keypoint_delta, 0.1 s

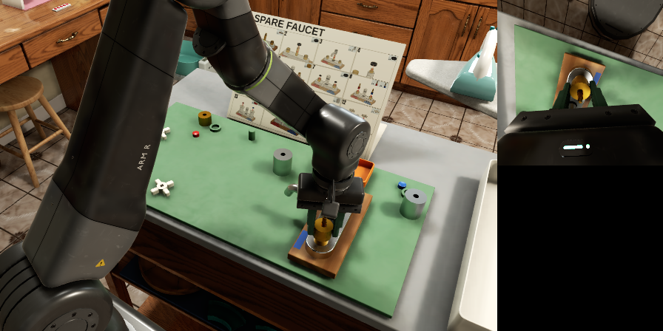R 141 625 527, 0 100 0, -99 0 11, 36. Base. Camera 715, 0 66 75, 100 0 0

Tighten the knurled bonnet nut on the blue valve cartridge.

R500500501510499497490499501 B500500500
